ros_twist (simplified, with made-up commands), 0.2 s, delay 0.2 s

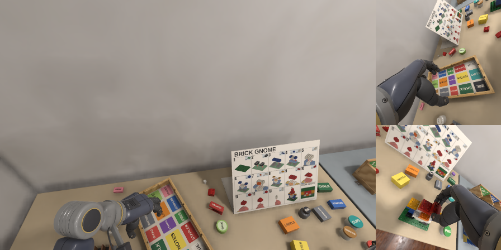R 173 -638 143, 1 3 -100, 100 -7 1, 27, tips 15 25 124, 23 66 126, 6 67 125, -10 43 56, -22 42 50. L 361 78 265, 0 0 -100, -63 78 0, 75, tips 15 -2 124, 24 -92 125, 6 -92 125, -10 -41 66, -21 -40 59. Base. Camera 115 -15 853, 75 -12 -65, -15 -99 0

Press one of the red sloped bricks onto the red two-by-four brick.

right_twist: {linear: {x: 0.001, y: 0.001, z: -0.004}, angular: {x: 0.00, y: 0.00, z: 0.00}}
right_gripper: {position: 0.012}
right_thumb: {thumb_x: 0.000, thumb_y: 0.000, thumb_z: 0.000}
right_index: {index_x: 0.000, index_y: 0.000, index_z: 0.000}
right_middle: {middle_x: 0.000, middle_y: 0.000, middle_z: 0.000}
right_ring: {ring_x: 0.000, ring_y: 0.000, ring_z: 0.000}
right_little: {little_x: 0.000, little_y: 0.000, little_z: 0.000}
left_twist: {linear: {x: 0.000, y: 0.000, z: 0.000}, angular: {x: 0.00, y: 0.00, z: 0.00}}
left_gripper: {position: 0.075}
left_thumb: {thumb_x: 0.000, thumb_y: 0.000, thumb_z: 0.000}
left_index: {index_x: 0.000, index_y: 0.000, index_z: 0.000}
left_middle: {middle_x: 0.000, middle_y: 0.000, middle_z: 0.000}
left_ring: {ring_x: 0.000, ring_y: 0.000, ring_z: 0.000}
left_little: {little_x: 0.000, little_y: 0.000, little_z: 0.000}
cmd_vel: {linear: {x: 0.000, y: 0.000}, angular: {z: 0.00}}
